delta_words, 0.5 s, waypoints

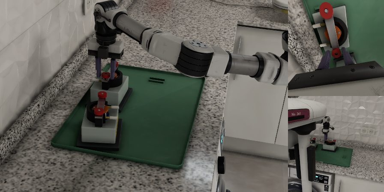R -94 733 1471, 0 100 0, 98 0 -20, 37. Base. Camera 1762, 2 48 88, 100 -5 0

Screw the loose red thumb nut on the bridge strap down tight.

R away 1 ccw 65
